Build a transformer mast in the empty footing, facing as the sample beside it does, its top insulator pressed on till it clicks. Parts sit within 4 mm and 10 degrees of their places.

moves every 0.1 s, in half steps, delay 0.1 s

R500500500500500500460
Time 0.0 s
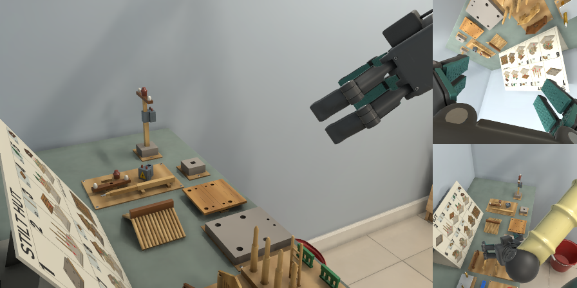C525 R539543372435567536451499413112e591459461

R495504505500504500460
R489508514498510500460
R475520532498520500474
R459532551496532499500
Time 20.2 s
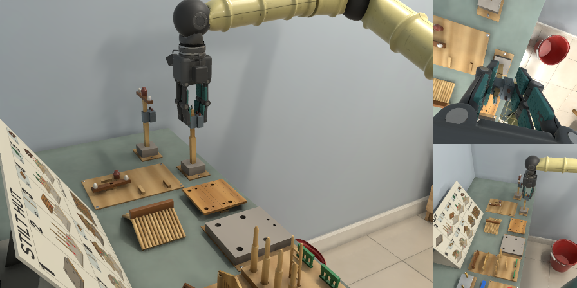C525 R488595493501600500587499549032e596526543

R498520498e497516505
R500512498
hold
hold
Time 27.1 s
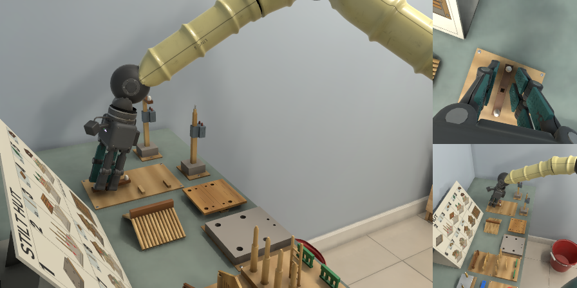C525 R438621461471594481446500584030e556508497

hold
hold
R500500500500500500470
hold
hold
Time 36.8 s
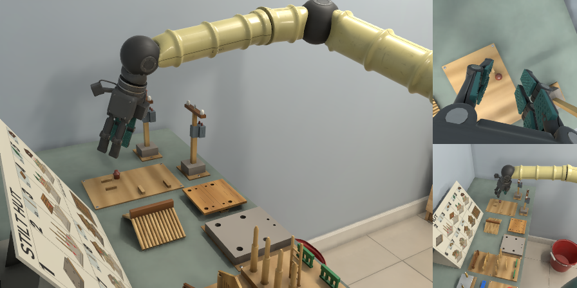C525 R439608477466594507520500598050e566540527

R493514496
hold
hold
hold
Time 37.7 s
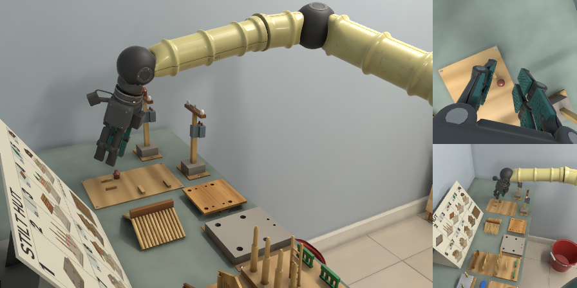C525 R439613477466594507519500598035e565542527

R502540498
R500532498
R500520498
R500512500
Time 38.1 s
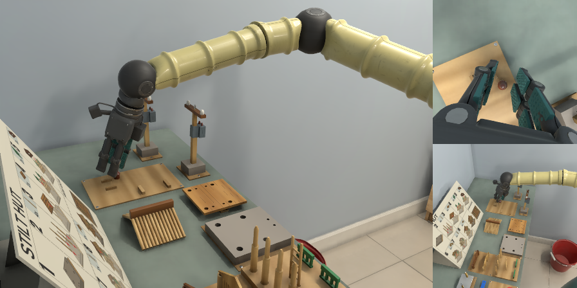C525 R439620476466594506520500598035e564545527

R500506500
hold
R500500498500502500465
hold
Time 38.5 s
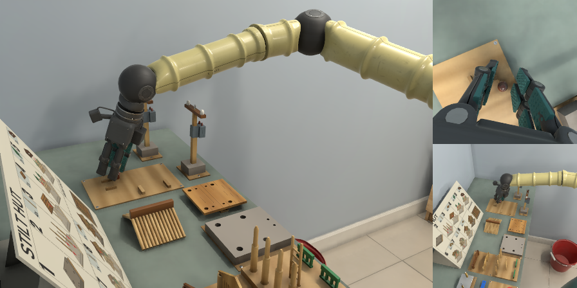C525 R439621476466594507520500598033e564546527

R500498500500500500500
hold
hold
R500500498
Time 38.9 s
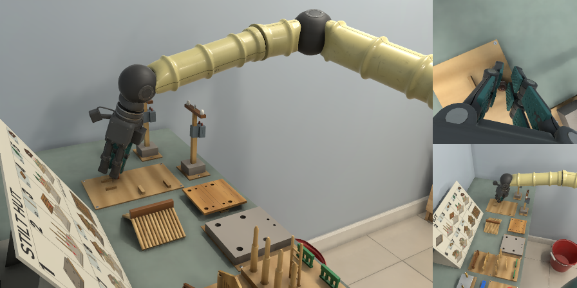C525 R439621476466594507520500598017e564545527

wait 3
R500492500
R502482500
R512462502
R523444505
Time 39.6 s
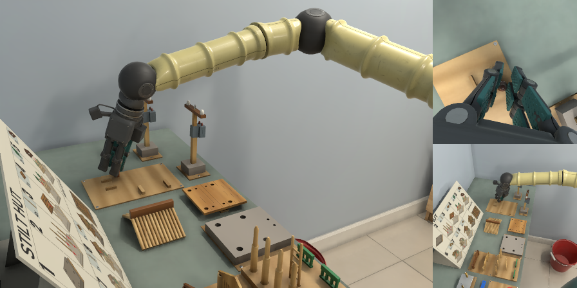C525 R440617477466594507520500598017e565544527

R541424511500502500500
R556412514500504500500e554464534
R570404519500506500500
R576404520498506500500
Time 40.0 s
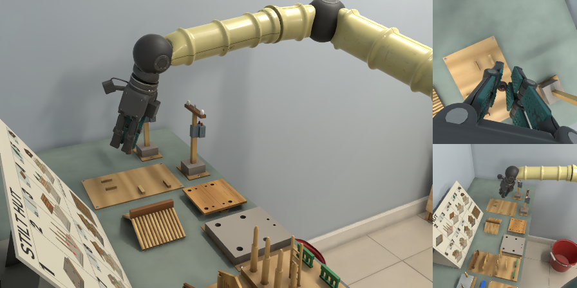C525 R451599480465593508523501597017e576536534

R579406521498508500500
R581410521498508500500
R587416522498510500500
R593428524500510500500
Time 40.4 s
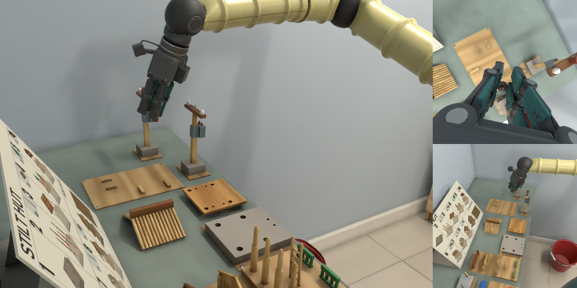C525 R469580484464593508529503596017e592528541

R591448525500508500500
R581468525e570506535
R558488518498502498500
R534500511
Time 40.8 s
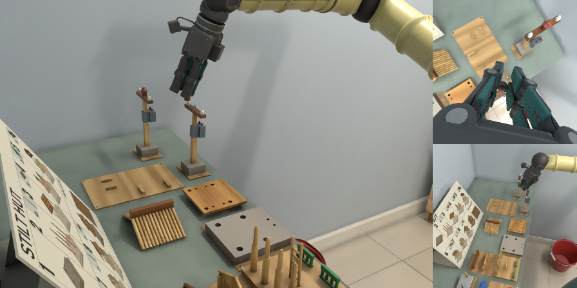C525 R486572489463593509532503595017e607527548

R516502503
R506500499
R502500500
hold
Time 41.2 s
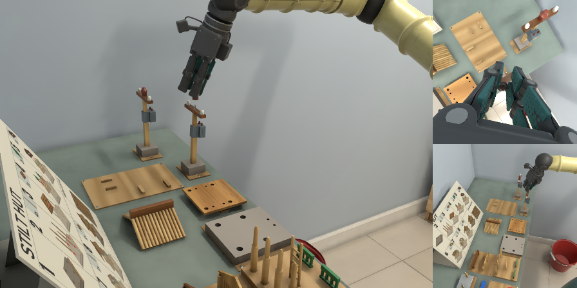C525 R488573490464593509532503595017e609528549

hold
hold
R498502498
R498506498
R498512500
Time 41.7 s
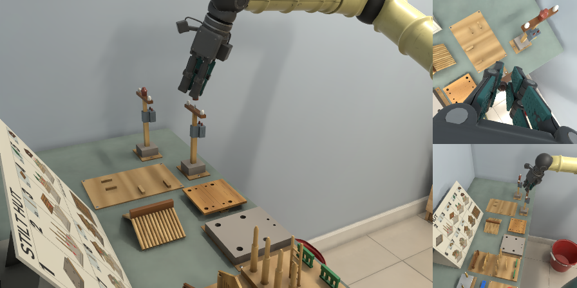C525 R488573490464593509532503595017e609528549

R498514500
R498514500
R498512498
R498508498
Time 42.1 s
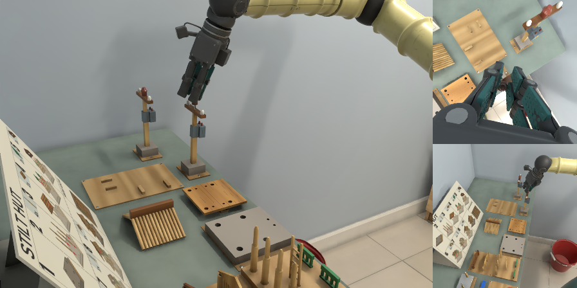C525 R487576490464593509532503595017e609529549

R500504498
R500502498
hold
hold
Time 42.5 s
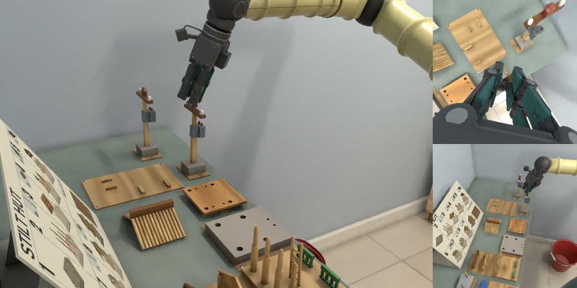C525 R487577490464593509532503595017e608529549

R500502500
hold
R500506500
R500508498
R500508498
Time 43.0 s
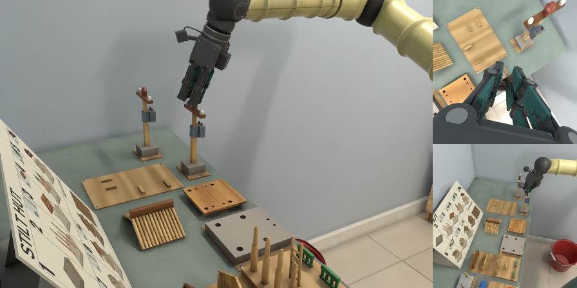C525 R487578490464593509532503595017e608530550

R500506498
R500506498
R498508500
hold
hold
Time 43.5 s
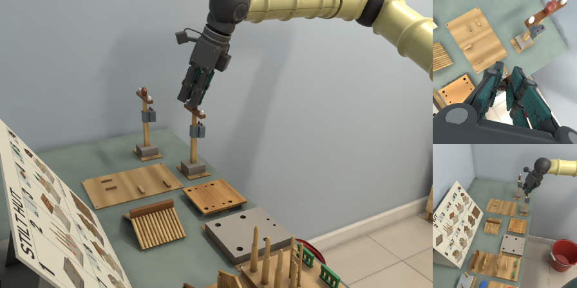C525 R487579490464593509532503595017e608530550

R498506498502500498500
R496502497503500496500
R495498495503500495500
R495494495503500495500
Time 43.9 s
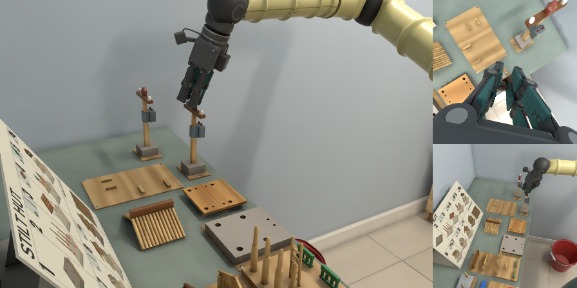C525 R487579489466594511532501595017e607529548

R495492495
R497492495501500496500
R498496498
hold
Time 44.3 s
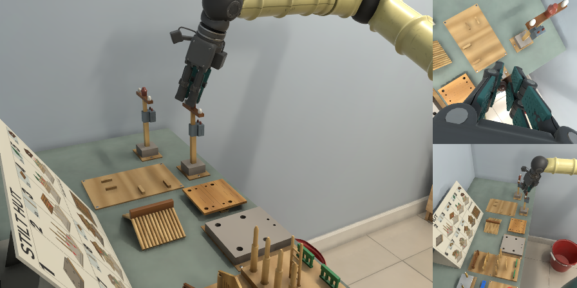C525 R486578489469594512532499595017e605527547

hold
hold
R500502498
R500506498
R500508498
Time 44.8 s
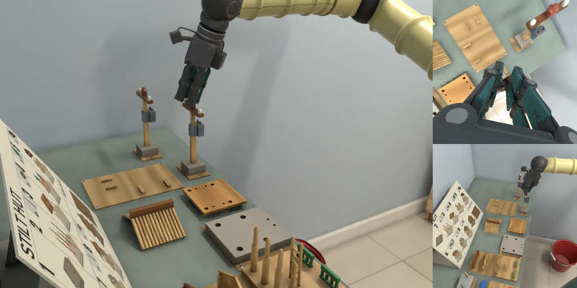C525 R486578489469594512532499595017e604527547

R500506498
hold
R500504500500500500517
hold
hold
